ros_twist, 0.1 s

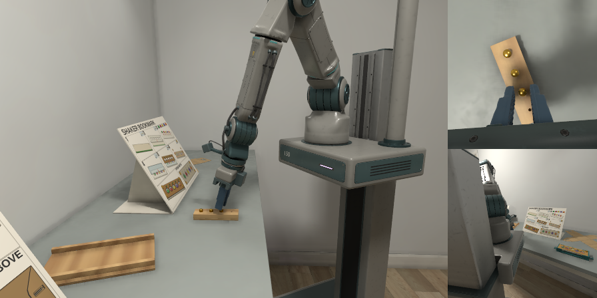R 468 41 45, 21 -20 -96, -68 -73 0, 20. Base. Camera 735 759 362, -36 -91 -20, -93 37 -3

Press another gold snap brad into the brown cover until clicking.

twist: {linear: {x: 0.005, y: 0.000, z: -0.032}, angular: {x: 0.00, y: 0.00, z: 0.00}}
gripper: {position: 0.020}
cmd_vel: {linear: {x: 0.000, y: 0.000}, angular: {z: 0.00}}
